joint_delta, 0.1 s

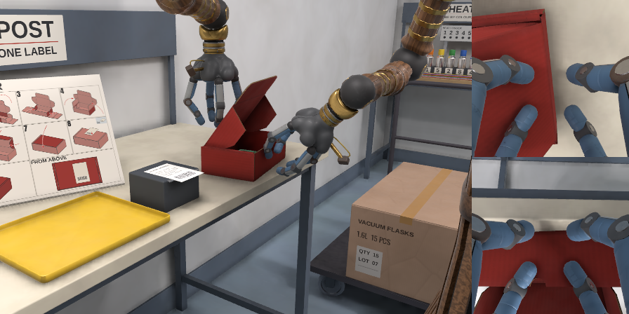R joints 56 36 -140 119 -23 -90 45, 453 -7 892, 71 0 -71, 50 71 50, 54, tips 0 -38 179, 38 0 179, 1 36 178, -37 0 179. L joints 29 70 -101 96 69 -82 -63, 642 36 989, 0 -1 -100, 68 73 -1, 55, tips 0 38 179, 38 0 178, -1 -37 179, -38 0 179. Torso joints 532. Base. Camera -103 1083 1264, 52 -80 -29, -84 -54 0

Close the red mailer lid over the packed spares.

R493498531486514517485503t500501500i500500500m498503501r499500500 L490506510494508493498502t500500500i500500500m502497501r499500499 B500500500
